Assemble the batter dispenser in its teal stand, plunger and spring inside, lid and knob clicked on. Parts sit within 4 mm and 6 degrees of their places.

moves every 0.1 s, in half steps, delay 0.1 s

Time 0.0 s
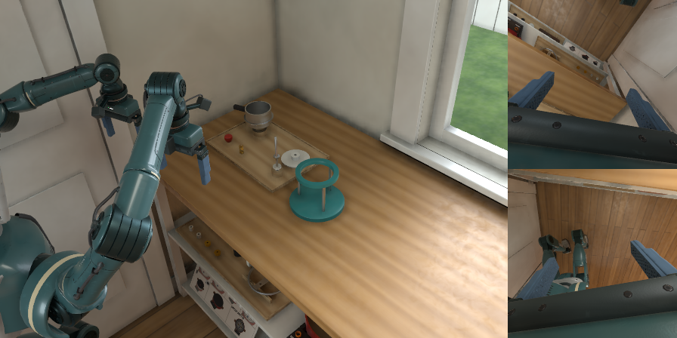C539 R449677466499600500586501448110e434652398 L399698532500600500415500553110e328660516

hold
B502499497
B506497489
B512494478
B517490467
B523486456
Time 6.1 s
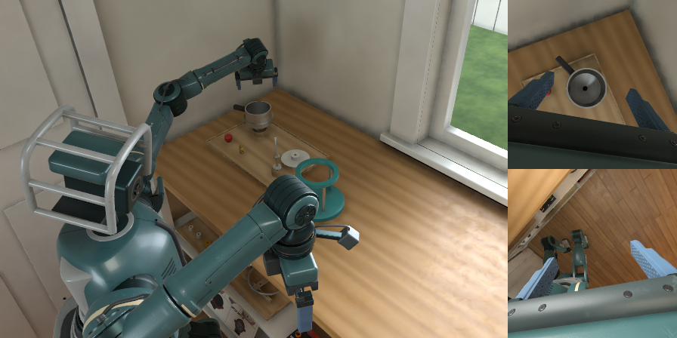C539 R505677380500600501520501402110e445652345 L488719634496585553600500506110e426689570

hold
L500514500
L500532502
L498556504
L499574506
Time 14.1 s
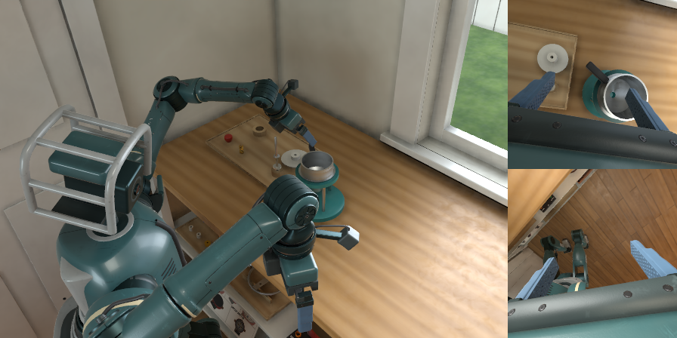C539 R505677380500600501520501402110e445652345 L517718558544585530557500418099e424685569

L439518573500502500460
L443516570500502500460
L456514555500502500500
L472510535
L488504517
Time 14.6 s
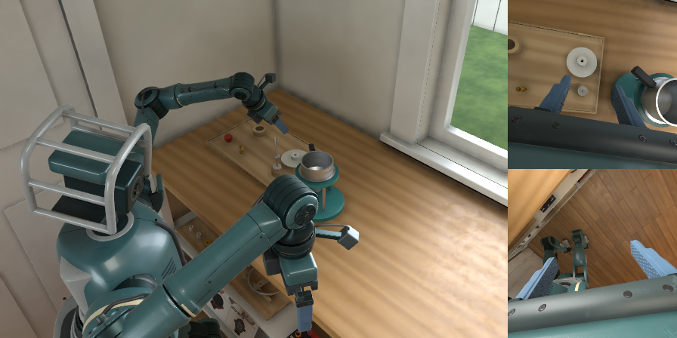C539 R505677380500600501520501402110e445652345 L504722574545585529555500417054e409696575

L496500504
hold
hold
L500518496500500500472
L501538494
L501552494
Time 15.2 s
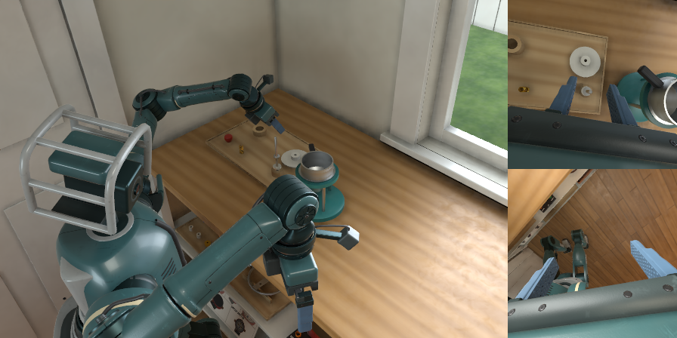C539 R505677380500600501520501402110e445652345 L503727574544585529555500417033e408698576

L500554496
L498548498e496506500
L500540500
L500522500
hold
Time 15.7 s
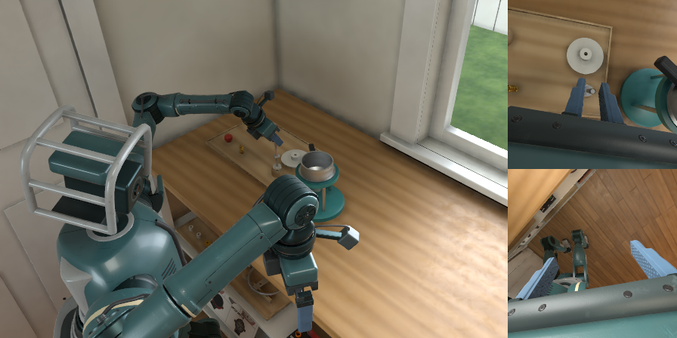C539 R505677380500600501520501402110e445652345 L503737574544585529555500417022e406701576

L500500500
L500498500500500502478
hold
L500500500500500500500
hold
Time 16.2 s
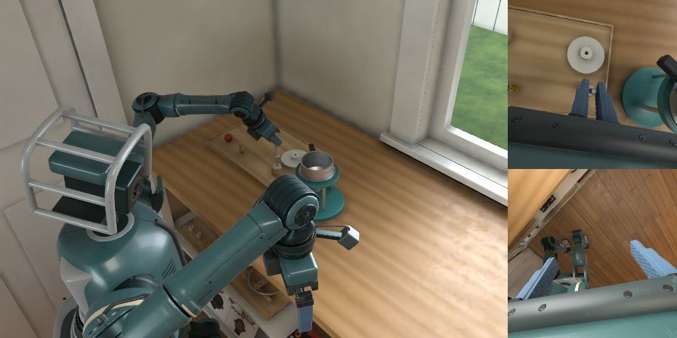C539 R505677380500600501520501402110e445652345 L503737574544585529555500417007e407700576

hold
hold
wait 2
L502482500
L502460500
L502430498
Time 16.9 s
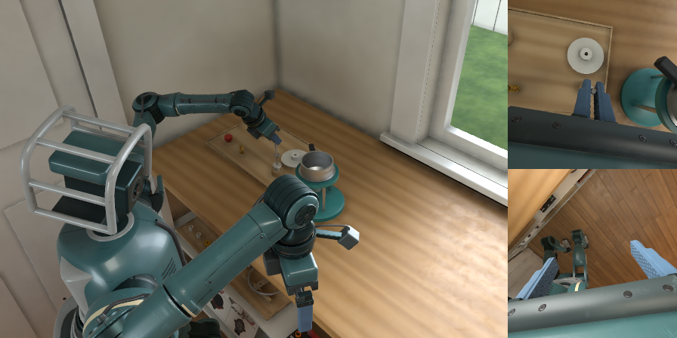C539 R505677380500600501520501402110e445652345 L503733574544585529555500417007e407699576

L503408494
L511400487500504500500
L518400478500510500500e528448483
L525404469500512500500
L530406463502514498500
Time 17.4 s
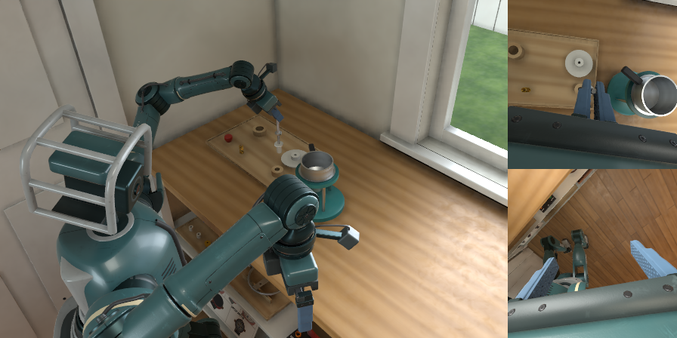C539 R505677380500600501520501402110e445652345 L507706569545585526550500414007e414688572

L539422452502516498500
L548436441500518500500
L559460429500520500500
L562482423500520498500e553468464
L564496421500520498500e551474464
